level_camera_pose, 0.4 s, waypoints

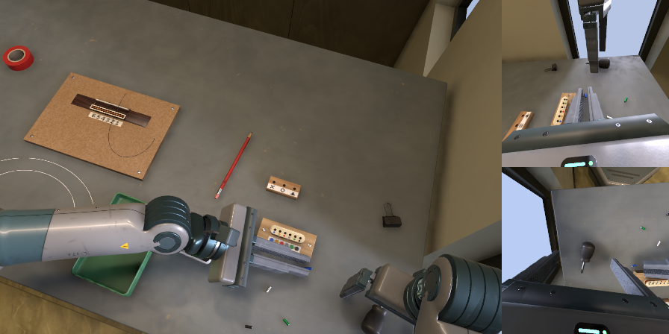R 246 676 51, 0 100 0, -86 0 51, 128. L 108 680 132, 86 50 -13, -15 0 -99, 12. Camera 716, 3 90 43, 100 -3 0
R561669263500600500414500551128 L527670283586550487485500401012

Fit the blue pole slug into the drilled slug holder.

L531675283585550487485500401012
